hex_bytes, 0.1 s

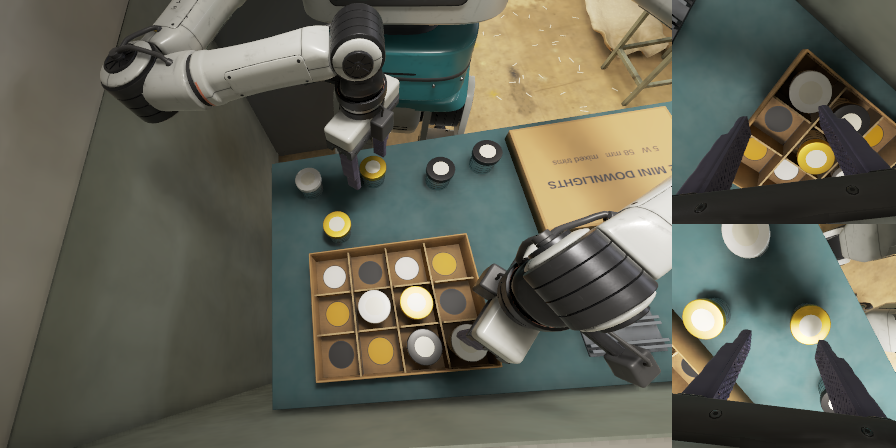R -13 510 323, -1 100 0, 60 0 80, 75. L 151 513 47, 0 100 0, -63 0 -78, 80. Base. Camera 1425, -13 92 37, 99 14 0

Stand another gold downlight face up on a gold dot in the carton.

82F88187E7FD7F27DE5A1800800800800800800600800800800
